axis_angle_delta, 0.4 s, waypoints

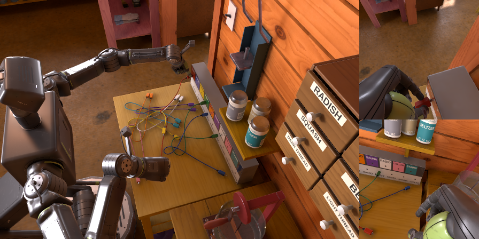R 399 -220 253, 9 37 -93, 97 -23 0, 12, tips 15 28 124, 15 66 125, 7 44 74, -10 40 66, -22 40 59. L 697 347 107, 47 -27 -84, 5 -94 33, 2, tips 15 -35 124, 16 -60 125, 6 -43 73, -10 -40 65, -21 -39 59. Base. Camera 323 -703 1125, 18 59 -78, 96 -28 1

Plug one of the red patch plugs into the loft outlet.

right position: 0.0 0.0 0.0; thumb: -0.1 0.0 0.0; index: 0.0 0.0 0.0; middle: 0.0 0.0 -0.1; ring: 0.0 0.0 0.0; little: 0.0 0.0 0.0
left position: 0.9 -0.2 0.5; rotation: -0.09 -0.31 -0.95 2.0; gripper: 0.0; thumb: 0.0 -1.0 -0.2; index: 0.1 0.8 -0.2; middle: 0.0 0.0 -0.3; ring: 0.0 -0.1 -0.3; little: 0.0 -0.1 -0.2
base: 0.0 0.0 0.0
